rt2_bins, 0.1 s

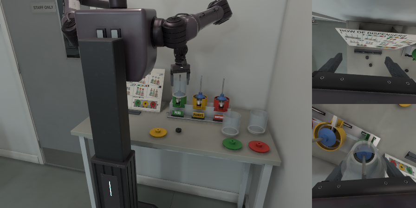R 477 -183 1076, 0 0 -100, -50 87 0, 91. L 559 248 1260, 0 0 -100, 0 -100 0, 110. Base. Camera -802 -405 1491, 88 26 -39, 28 -96 -2

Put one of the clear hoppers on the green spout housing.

0 128 128 128 128 128 128 55 128 128 128 128 128 128 0 128 128 128
